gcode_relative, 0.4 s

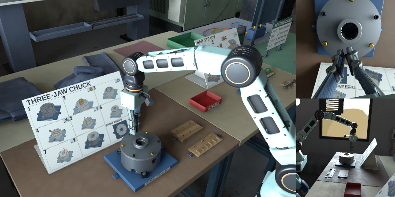R 580 90 142, -2 3 -100, -11 99 3, 9. Camera 69 690 805, 50 -67 -55, -79 -61 3

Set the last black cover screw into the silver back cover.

G91 G1 X2.3 Y-2.5 Z1.9 A12.9 B14.8 C-17.6 S0.4
